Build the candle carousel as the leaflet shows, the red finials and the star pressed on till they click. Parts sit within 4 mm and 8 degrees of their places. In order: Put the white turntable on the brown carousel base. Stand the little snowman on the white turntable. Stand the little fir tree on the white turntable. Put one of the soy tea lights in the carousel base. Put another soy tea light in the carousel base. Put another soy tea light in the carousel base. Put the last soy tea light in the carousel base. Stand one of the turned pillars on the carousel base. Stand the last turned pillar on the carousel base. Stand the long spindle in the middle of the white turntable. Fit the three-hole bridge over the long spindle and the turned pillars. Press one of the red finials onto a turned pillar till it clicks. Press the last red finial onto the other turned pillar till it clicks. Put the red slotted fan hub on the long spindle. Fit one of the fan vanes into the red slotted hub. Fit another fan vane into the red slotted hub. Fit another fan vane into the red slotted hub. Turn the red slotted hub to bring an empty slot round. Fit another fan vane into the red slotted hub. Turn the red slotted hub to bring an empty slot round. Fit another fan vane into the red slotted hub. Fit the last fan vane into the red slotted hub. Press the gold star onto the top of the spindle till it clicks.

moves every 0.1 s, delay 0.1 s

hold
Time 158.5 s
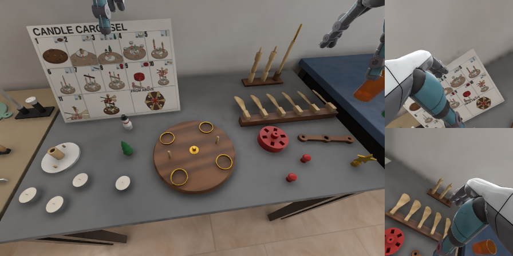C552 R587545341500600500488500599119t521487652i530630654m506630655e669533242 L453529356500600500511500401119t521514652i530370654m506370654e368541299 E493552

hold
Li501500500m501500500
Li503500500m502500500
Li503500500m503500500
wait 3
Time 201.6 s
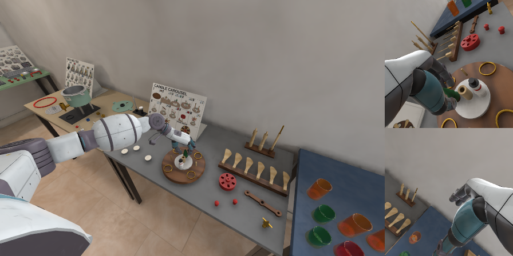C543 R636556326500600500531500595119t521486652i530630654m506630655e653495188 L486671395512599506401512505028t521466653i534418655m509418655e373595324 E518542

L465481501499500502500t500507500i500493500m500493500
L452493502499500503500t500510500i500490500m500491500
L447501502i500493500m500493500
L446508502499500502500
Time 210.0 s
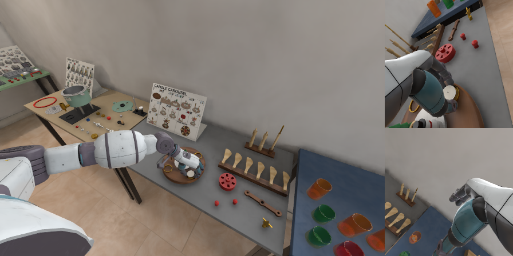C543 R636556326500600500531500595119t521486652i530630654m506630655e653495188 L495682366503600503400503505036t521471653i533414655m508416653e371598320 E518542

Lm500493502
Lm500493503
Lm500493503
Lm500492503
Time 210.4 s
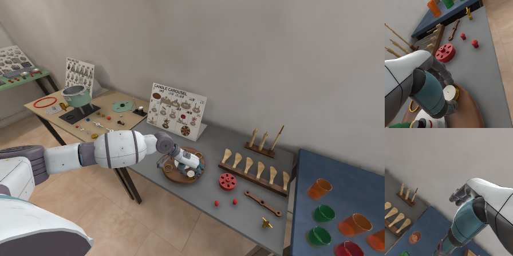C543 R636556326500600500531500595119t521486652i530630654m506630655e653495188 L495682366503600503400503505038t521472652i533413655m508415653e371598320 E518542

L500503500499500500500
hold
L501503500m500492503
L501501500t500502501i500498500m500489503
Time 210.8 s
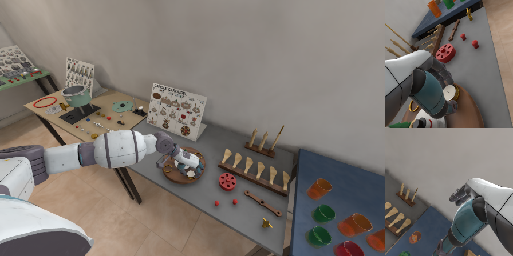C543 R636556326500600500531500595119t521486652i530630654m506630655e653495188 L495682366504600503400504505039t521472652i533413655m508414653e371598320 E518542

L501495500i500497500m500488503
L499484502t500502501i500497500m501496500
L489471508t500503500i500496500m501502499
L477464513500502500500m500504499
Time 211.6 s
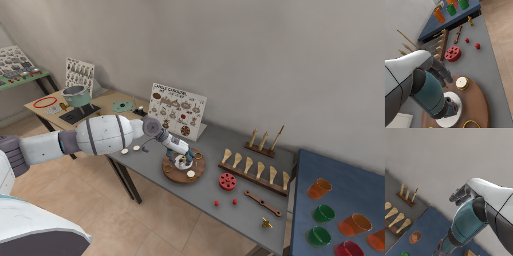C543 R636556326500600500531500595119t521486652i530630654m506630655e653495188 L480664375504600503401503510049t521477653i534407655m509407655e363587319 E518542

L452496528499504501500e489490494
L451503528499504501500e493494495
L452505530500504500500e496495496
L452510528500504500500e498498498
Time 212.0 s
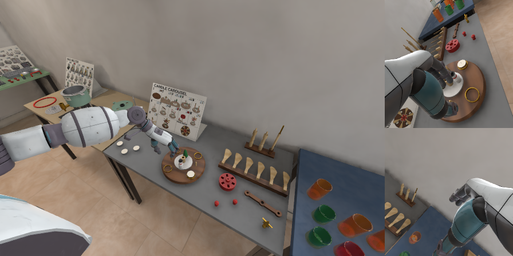C543 R636556325500600500531500595119t521486652i530630654m506630655e652495187 L462662385504600503401503515049t521477653i534407655m509407654e357582316 E518542

L452511527500504501500
L452510528501504501500
L453509529501504501500
L453510528500504501500
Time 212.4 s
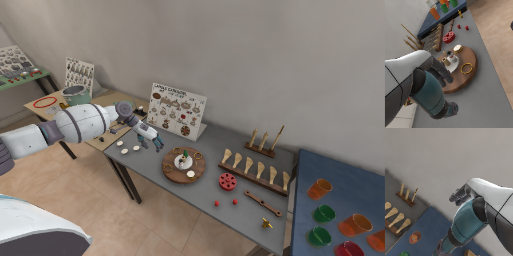C543 R636556325500600500531500595119t521487652i530630654m506630655e653495187 L440666399505600504402504522049t521477653i534407655m509407654e357582315 E518542

L453511527500504501500e510504510
L453512528501504501500e512504512
L455514527501504502500e516506514
L460516523500504502500e519508515
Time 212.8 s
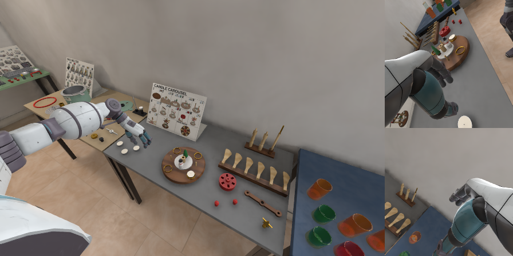C543 R636556325500600500531500595119t521486652i530630654m506630655e653495187 L422670409506600504404504527049t521477653i534407655m509407654e361584319 E518542

L473516516
L486515509
L495509504
hold
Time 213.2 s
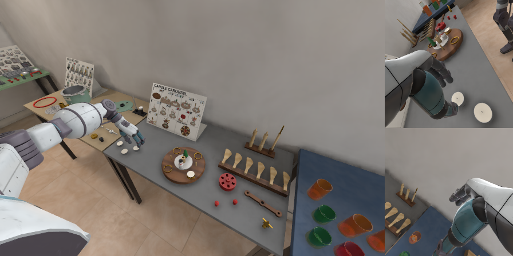C543 R636556325500600500531500595119t521486652i530630654m506630655e653495187 L409677416505600503405504530049t521477653i534407655m509407654e368587324 E518542

L500500500501500501500
hold
L500501500
L500506500
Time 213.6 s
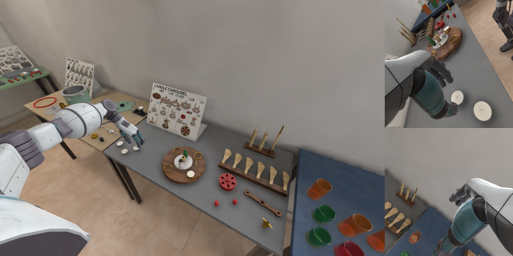C543 R636556325500600500531500595119t521486652i530630654m506630655e653495188 L409677417504600504405503531049t521477653i534407655m509407654e368588324 E518542

L501512499
L501518499
L500521500
L500520500
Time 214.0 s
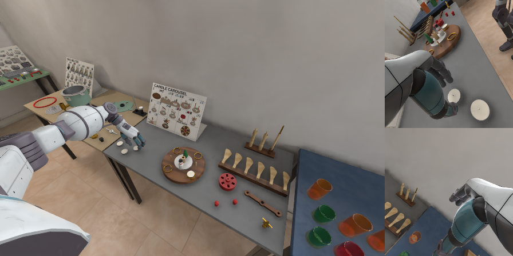C543 R636556325500600500531500595119t521486652i530630654m506630655e653495187 L409683416504600504405503531049t521477653i534407655m509407654e370590324 E518542

L500514500
L501507500
hold
hold
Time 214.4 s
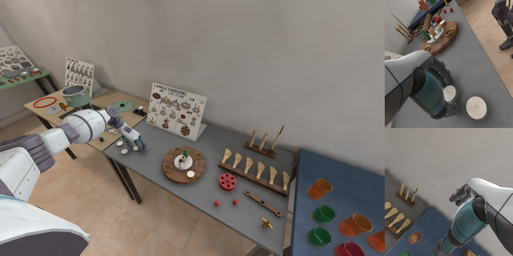C543 R636556325500600500531500595119t521486652i530630654m506630655e653495187 L409688416504600504405503531049t521477653i534407655m509407654e373593325 E518542

Lt501498500i500502500m500502500
Lt501495500i500505500m500505500
Lt500491500i500509500m500508500
Lt500490500i500507500
Lt500493499i500503499m500503499
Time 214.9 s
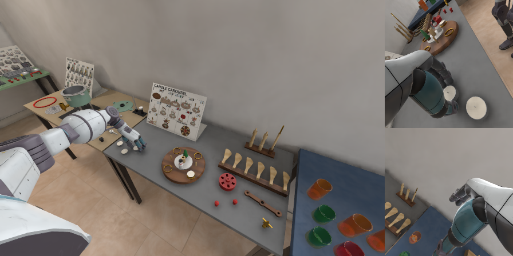C543 R636556325500600500531500595119t521486652i530630654m506630655e653495187 L409688416504600504405502531040t521472653i534412655m509412654e373593325 E518542

Lt502482496i499509498m500509497
Lt503471491i498515496m499514495
Lt503470490i498516496m499515495
L500499500t503469489i498517495m499516494
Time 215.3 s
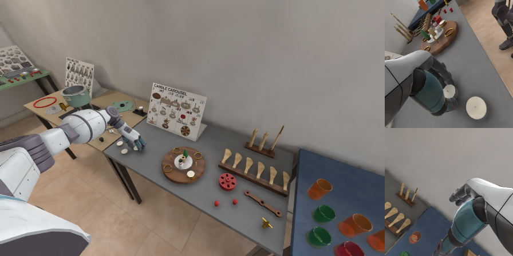C543 R636556325500600500531500595119t521486652i530630654m506630655e653495187 L409688416504600504405502531030t522466653i534416654m509416654e373593325 E518542

L500494500
L500489500
L499486501
L500487500
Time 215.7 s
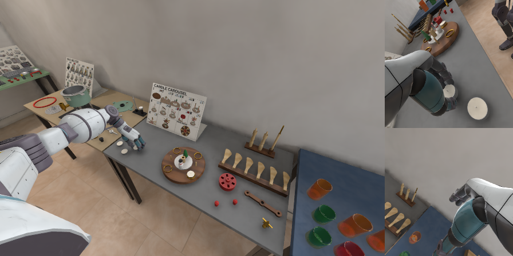C543 R636556325500600500531500595119t521486652i530630654m506630655e653495187 L409686416504600504405502531029t522465653i534416654m509416654e372592324 E518542

L500491500
Lt503471490m500515495
hold
hold
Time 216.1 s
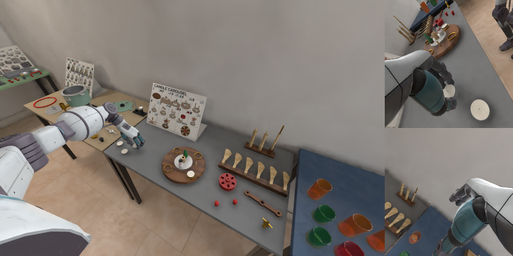C543 R636556325500600500531500595119t521486652i530630654m506630655e653495187 L409682416504600504405502531029t522465653i534416654m509416654e370590324 E518542

L506495499500501500500t502472491
L514490497e497493501
L528484495500502500500t502473491i498516496m499514495e496492501
L540482493500503500500e498494501
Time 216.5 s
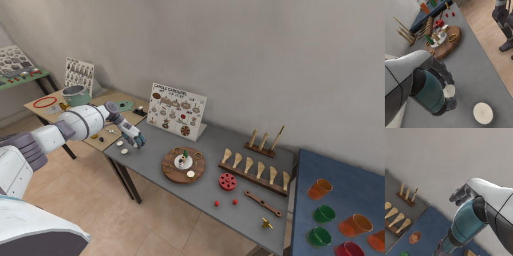C543 R636556325500600500531500595119t521486652i530630654m506630655e653495187 L412680416504600504405502531029t521466653i534416654m509416654e370589324 E518542

L548484490499504499500t502474492i498515496e501498502
L551482491500504499500e503498504
L552482491500504499500t502475492i498514496m500513495e506499506
L551483491500504499500t502476493m500512496e509501508
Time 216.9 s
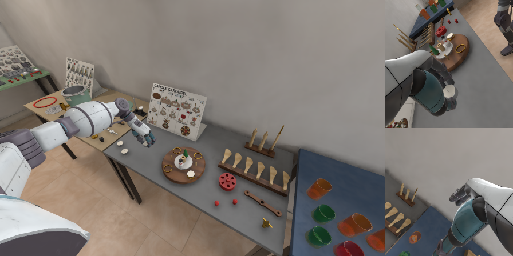C543 R636556326500600500531500595119t521486652i530630654m506630655e653495188 L428674413504600504406503535029t521466653i534416654m509416654e369587325 E518542

L551483490499504499500e511502509
L552484490499504499500e513502511
L552484491500504499500
L552484491500504499500
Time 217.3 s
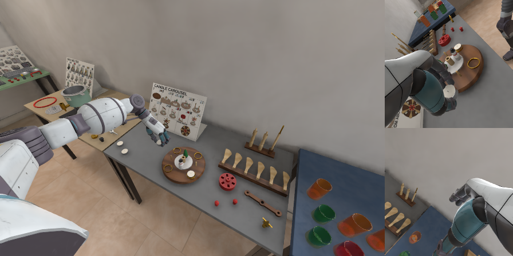C543 R636556326500600500531500595119t521486652i530630654m506630655e653495188 L450666409505600503409503541029t521466653i534417654m509416654e374587329 E518542

L552485491500504499500
L553487491500504499500
L553493490499504499500e525504515
L552498490499504499500
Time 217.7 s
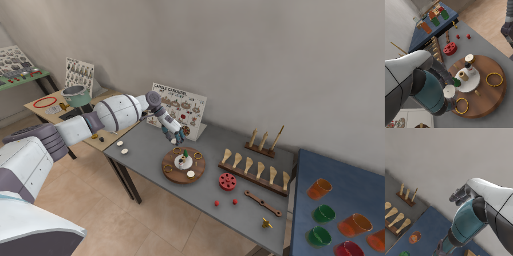C543 R636556325500600500531500595119t521486652i530630654m506630655e653495188 L475660404506600503412504547029t521466653i534417654m509416654e382590334 E518542

L549510491500504499500
L545523492500504499500
L538534493500503500500
L531538494500502500500
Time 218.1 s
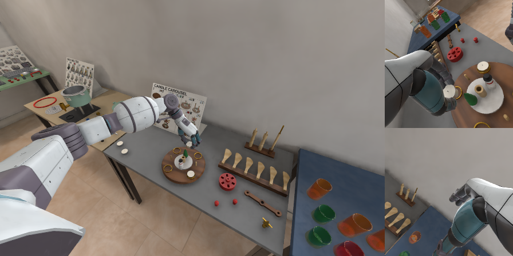C543 R636556325500600500531500595119t521486652i530630654m506630655e652495188 L496663400507600502415505552029t521466653i534417654m509416654e395594339 E518542

L519532496e519513502
L510522498501501499500
L503509500
hold
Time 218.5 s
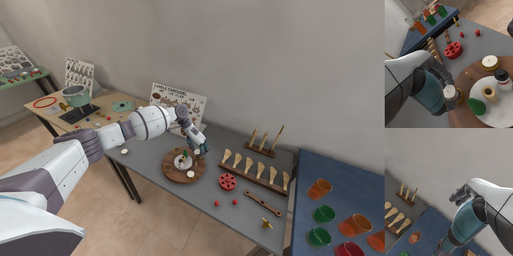C543 R636556325500600500531500595119t521486652i530630654m506630655e652495187 L505676398507600502416505554029t521466653i534417654m509416654e404600340 E518542

hold
Lt503476492
L500501500
L501505501499500502500
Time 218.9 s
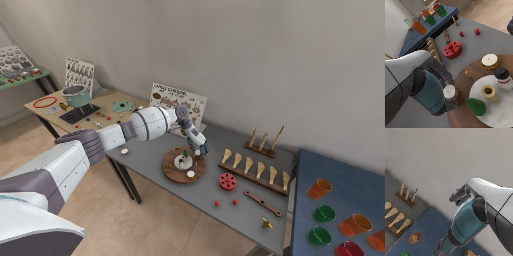C543 R636556325500600500531500595119t521486652i530630654m506630655e653495188 L505677398507600502416505554029t521466653i534417654m509416654e404601340 E518542

L501508501498500503500t504474492m499513496
L501509501t504473492i497515496
L500509501500500502500t504472491m499514495
L500509500500500501500t503473491m499513495
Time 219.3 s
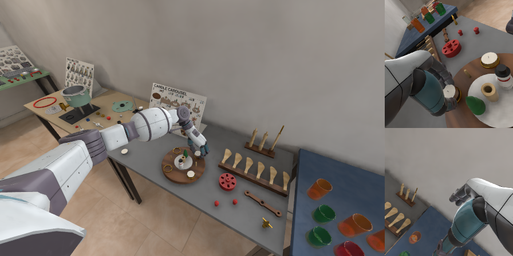C543 R636556325500600500531500595119t521486652i530630654m506630655e652495187 L505680398505600500416504554029t522466653i534417654m509417654e407601340 E518542

L500507500t503473492i498515496
Lm500512496
hold
hold
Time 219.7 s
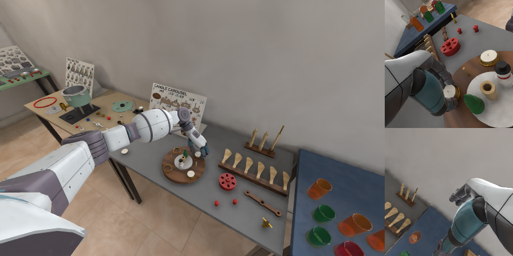C542 R636556325500600500531500595119t521486652i530630654m506630655e653495188 L506682399504600500416503554029t522467653i533417654m508418653e408602341 E518542

L499504500t502479494i499511497m500508497
Lt500493498i500503499m500503499
Lt500500499i500499500m499500500
Lt500501500m500499501
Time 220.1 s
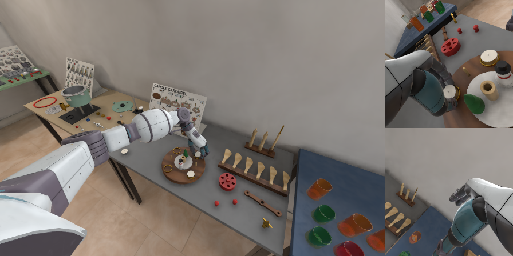C543 R636556325500600500531500595119t521486652i530630654m506630655e653495188 L506682398504600500416504554030t522468653i534417654m509418653e408602340 E518542

Li499499500
Lt500499500i500498500m500498501
Lt500501500i500496500m500495501
Lt500502500i500496500m500494501
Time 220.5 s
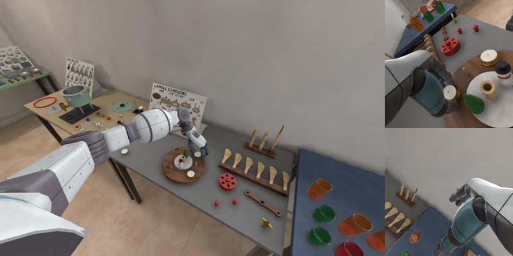C543 R636556325500600500531500595119t521486652i530630654m506630655e653495188 L506682398504600500416504554033t522470653i533416654m509418653e408602341 E518542

Li500498500m500493502
Lm500493502
Lm500493503
Lm500493503
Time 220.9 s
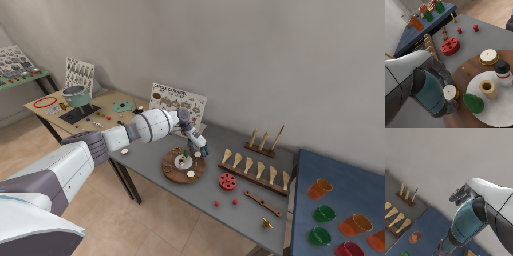C543 R636556325500600500531500595119t521486652i530630654m506630655e653495188 L505682398504600500416503554038t522472653i533412654m508416652e408602340 E518542

Lm500493503
Lm500492503
hold
L500502499t500502500i500498500m501489503
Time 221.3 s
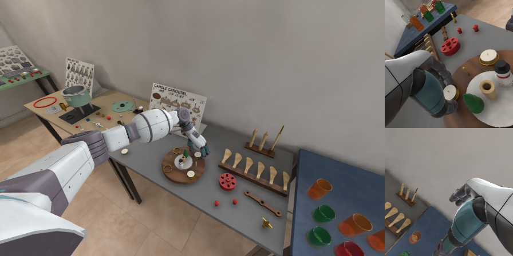C543 R636556325500600500531500595119t521486652i530630654m506630655e653495188 L505682399504600500416503554039t522472653i533412654m508415652e408602340 E518542

L500494500m501496501
L497482501t500503500i500497500m500501499
L487469502t500503500i500497500m500502499
L475462502e474480499
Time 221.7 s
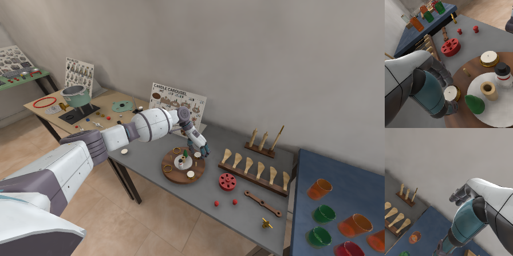C543 R636556325500600500531500595119t521486652i530630654m506630655e652495187 L505681398504600500416503554045t522474653i533410654m509406655e406601340 E518542

L462463503e467478496
L454469503e465480493
L448479504e465484489
L446486506500500500500e467486488
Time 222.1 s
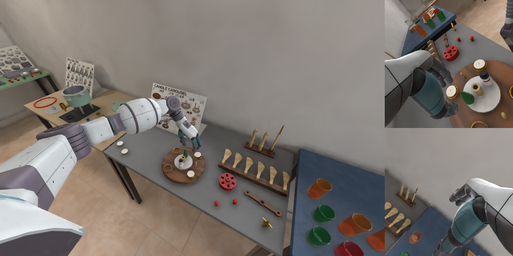C543 R636556326500600500531500595119t521486652i530630654m506630655e653495188 L491664400504600501416503554048t522476653i533408654m509407654e393593339 E518542

L444494507
L444502505
L443507505
L444509505500500500500
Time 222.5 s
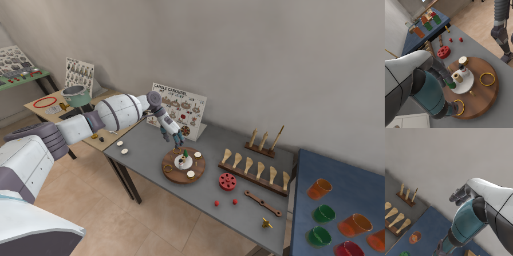C543 R636556325500600500531500595119t521486652i530630654m506630655e653495187 L467661402504600501416503554048t522476653i533408654m509407654e380588333 E518542

L444510505e480492488
L444510505e482491489
L444508506e485493490
L444510505500501500500e487495490
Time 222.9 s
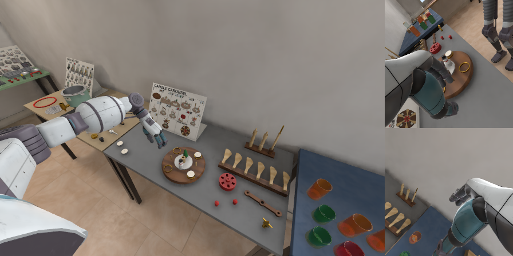C543 R636556325500600500531500595119t521486652i530630654m506630655e653495187 L447664404505600502416503554048t522476653i533408654m509407654e371585328 E518542

L444510505e489496492
L444510505501500501500e490496493
L445510506e493497494
L445510506e496498497
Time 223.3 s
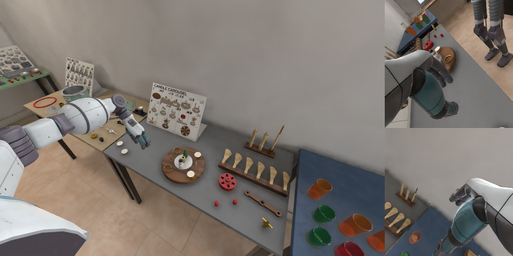C543 R636556325500600500531500595119t521486652i530630654m506630655e653495187 L420669407505600502416503555048t522476653i533408654m509407654e366584324 E518542

L447513505e500501500
L453516504e503503502
L467515503e506504503
L482514502500500501500
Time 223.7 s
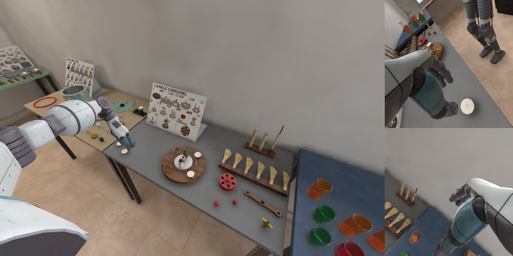C543 R636556325500600500531500595119t521486652i530630654m506630655e653495187 L398673409505600503416503554048t522476653i533408654m509407654e366584323 E518542

L493508501
hold
hold
L501500500
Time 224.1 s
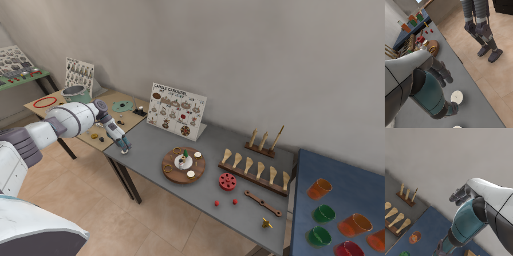C543 R636556325500600500531500595119t521487652i530630654m506630655e653495188 L392677410505600503416503554048t522476653i533408654m509407654e368586324 E518542

L501502500
L501506500
L501511500
L501518499
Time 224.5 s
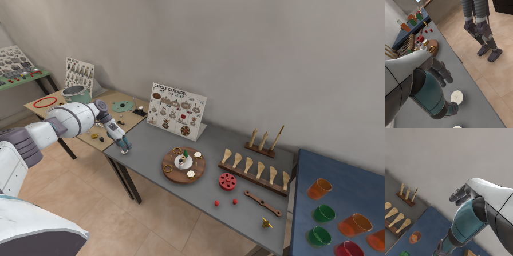C543 R636556326500600500531500595119t521486652i530630654m506630655e653495188 L393678410505600503416502554048t522476653i533408654m509407654e368586325 E518542

L501522499
L500520500
L500513501
L500506500501500500500
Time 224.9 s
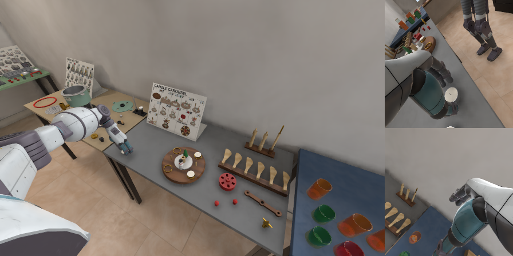C543 R636556325500600500531500595119t521486652i530630654m506630655e653495188 L393686410505600502416503554048t522476653i533408654m509407654e372590326 E518542

hold
hold
Lt500498500i500501500m500501500
L500501500t500495500i500505500m500505500
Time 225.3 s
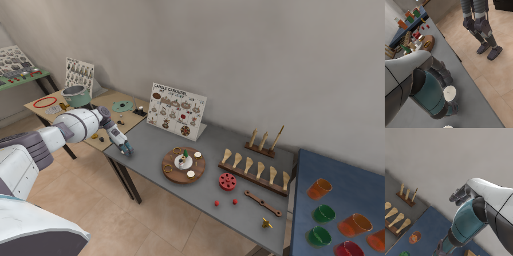C543 R636556325500600500531500595119t521486652i530630654m506630655e653495188 L393688410505600503416502554048t522476653i533408654m509407654e373591326 E518542

Lt500492500i500508500m500508500
Lt500490500i500510500m500510500
Lt500493499i500503499m500503499
Lt501483496i499507498m500507497
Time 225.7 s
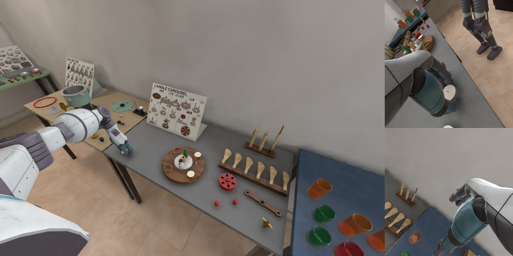C543 R636556325500600500531500595119t521486652i530630654m506630655e653495188 L393688410505600503416502554034t522469653i534415655m509415654e373591326 E518542

Lt503471491i498512496m499512495
Lt503470490i498515496m499514495
L500499500t503470490i498517496m499515495
L500494500
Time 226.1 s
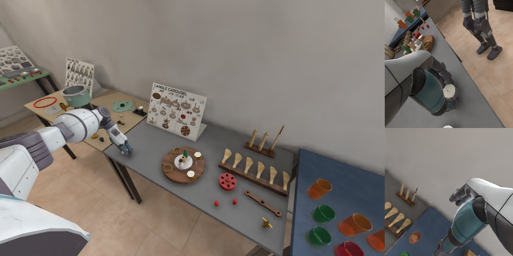C543 R636556326500600500531500595119t521486652i530630654m506630655e653495188 L393688410505600503416502554029t522465652i533415654m508416653e373591326 E518542

L500489500
L500486500
L499487500
L499491500
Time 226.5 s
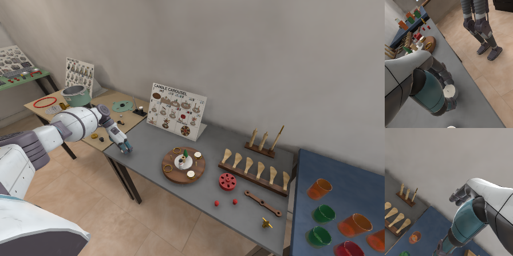C543 R636556325500600500531500595119t521486652i530630654m506630655e653495188 L393684410505600503416502554029t522466653i533416654m508417654e371589325 E518542

hold
hold
Lt503472490m500513495
L501499500
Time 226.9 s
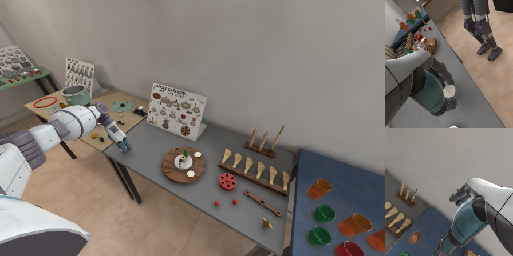C543 R636556326500600500531500595119t521486652i530630654m506630655e653495188 L393682410505600503416502554029t522466653i533416654m508417654e369588325 E518542

L505496498
L511492495500501500500e492493497
L524490489500503500500
L536489484499504499500
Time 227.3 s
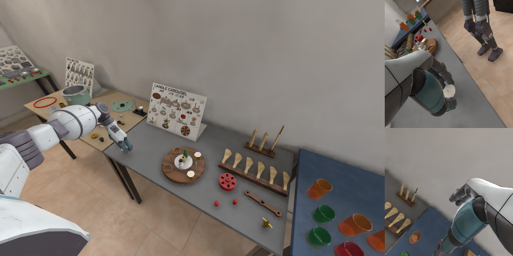C543 R636556325500600500531500595119t521486652i530630654m506630655e653495188 L395680409505600503416502555029t522465652i534416654m508417654e368587324 E518542

L544491480499505499500
L546493479499505499500
L547494478499505499500e495498496
L547495478499505499500e498498499
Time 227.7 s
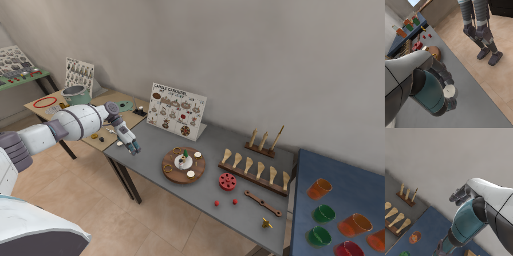C543 R636556325500600500531500595119t521486652i530630654m506630655e653495188 L410677402505600503420502560029t522465652i534416654m508417654e364586320 E518542

L547495478499505499500
L548495479500505499500
L548496478499505499500
L548497478499505499500
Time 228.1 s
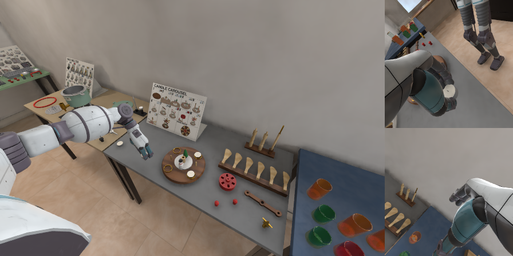C543 R636556325500600500531500595119t521486652i530630654m506630655e653495188 L430675393505600502424503565029t522465652i534416654m508417654e363586320 E518542

L547498478499505499500e509505507
L546499479499505499500
L543501481499504499500
L538505483499504499500
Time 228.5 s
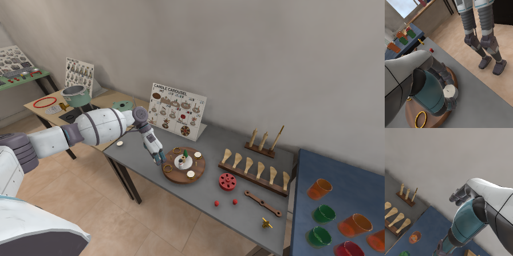C543 R636556325500600500531500595119t521486652i530630654m506630655e653495188 L449674383505600500429504571029t522465652i534416654m508417654e367588322 E518542

L524509489
L512510495
L503507498
hold
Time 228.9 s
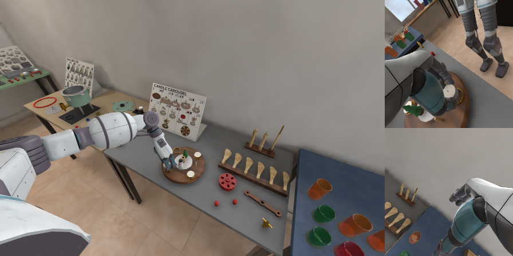C543 R636556325500600500531500595119t521486652i530630654m506630655e652495187 L463677377506600499432505574029t522465652i534416654m508417654e372593324 E518542

hold
hold
L500504501500501500500
L500509501499501500500
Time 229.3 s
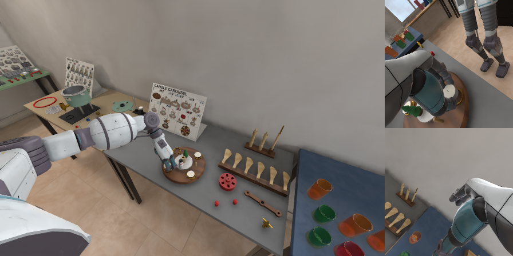C543 R636556325500600500531500595119t521486652i530630654m506630655e653495187 L463677377506600499432505574029t522465652i534416654m508417654e372593324 E518542

L500511500
L499510500
L499508500
L500507500
